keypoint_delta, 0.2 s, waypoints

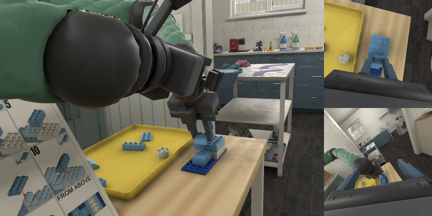R 49 38 424, 55 12 83, 76 33 -55, 110. L 85 237 649, 24 89 39, 86 0 -52, 30. Base. Camera 314, -2 24 97, 100 7 0

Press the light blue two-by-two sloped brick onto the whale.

R500500500500500499500501499 L500512500474500517526500485 B500500500
